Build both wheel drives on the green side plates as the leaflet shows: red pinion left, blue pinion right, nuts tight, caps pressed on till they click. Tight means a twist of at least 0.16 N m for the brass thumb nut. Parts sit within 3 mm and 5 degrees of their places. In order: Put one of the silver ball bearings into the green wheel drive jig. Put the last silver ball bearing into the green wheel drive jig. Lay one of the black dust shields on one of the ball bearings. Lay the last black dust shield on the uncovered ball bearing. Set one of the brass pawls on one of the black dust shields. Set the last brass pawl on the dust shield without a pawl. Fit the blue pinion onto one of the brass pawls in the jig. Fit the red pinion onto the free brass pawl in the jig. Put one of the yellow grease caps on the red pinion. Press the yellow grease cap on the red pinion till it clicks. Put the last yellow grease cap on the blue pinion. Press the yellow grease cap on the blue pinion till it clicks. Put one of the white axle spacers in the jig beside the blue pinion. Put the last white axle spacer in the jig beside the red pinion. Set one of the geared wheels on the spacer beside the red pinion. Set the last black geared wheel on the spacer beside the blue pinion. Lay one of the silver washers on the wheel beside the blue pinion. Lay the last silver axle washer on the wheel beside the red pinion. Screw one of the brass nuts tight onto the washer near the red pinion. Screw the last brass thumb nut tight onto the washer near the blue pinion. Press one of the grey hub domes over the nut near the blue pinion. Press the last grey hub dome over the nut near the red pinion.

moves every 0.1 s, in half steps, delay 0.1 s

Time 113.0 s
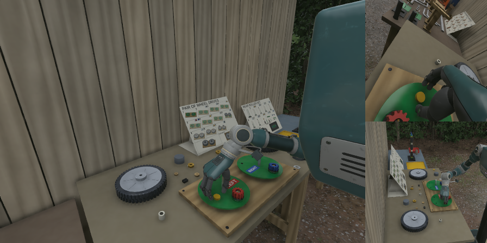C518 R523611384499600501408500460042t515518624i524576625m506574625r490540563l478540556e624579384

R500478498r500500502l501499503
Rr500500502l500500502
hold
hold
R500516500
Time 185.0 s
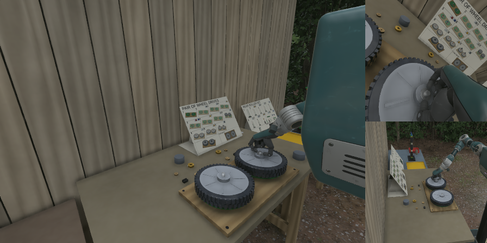C518 R581606436500600500439500579017t516524607i517567607m507545563r490543556l478542551e665515397

R500448498t500494500i499508500m500498508r500498507l501498506
R499452496m500500506r500499504l500499503
R499470496m500501504
Rm500501503r500500502l500500502
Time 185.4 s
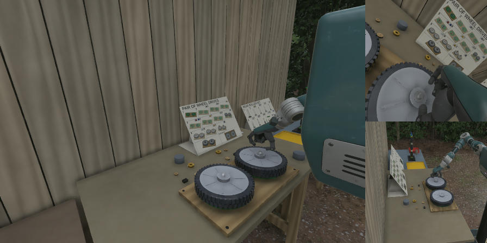C518 R581596435500600500439500579030t516516607i516578608m507543572r490541562l478540556e667509396

hold
Rr500500502
Rr500500502l500500502
B501498500
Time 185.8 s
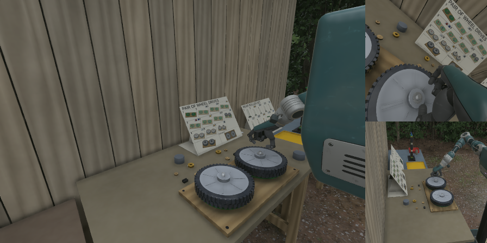C518 R581596435500600500439500579030t516516607i516578608m507544574r490541564l478540558e667509396

Rr500500502 B505492500
B511484500
Rl501499501 B517475500
R501502504 B522468500
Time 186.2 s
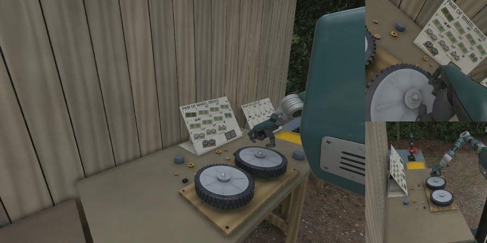C518 R583596441500600500439500579030t516516607i516578608m507544574r490541566l478539559e669509402

B527461500
B530456500
B532453501
B533452501
